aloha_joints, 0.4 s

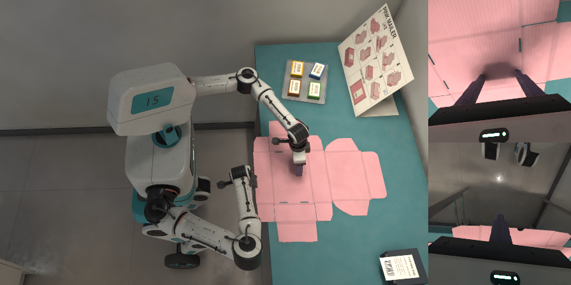R joints 103 31 -112 129 78 -66 100, 355 -74 878, 18 10 -98, 0 99 10, 0. L joints 87 13 -88 72 80 -86 59, 561 44 896, 14 0 -99, 1 100 0, 89. Torso joints 346. Base. Camera 275 -613 2329, -4 47 -88, 100 -1 -5
[1.510, 0.225, -1.539, 1.257, 1.393, -1.502, 1.026, 0.70, 1.806, 0.542, -1.957, 2.249, 1.365, -1.161, 1.751, 0.00, 0.346, 0.000, 0.000, 0.000]

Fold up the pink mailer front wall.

[1.493, 0.216, -1.558, 1.243, 1.374, -1.486, 1.029, 0.70, 1.835, 0.600, -1.921, 2.164, 1.469, -1.129, 1.591, 0.00, 0.346, 0.000, 0.000, 0.000]
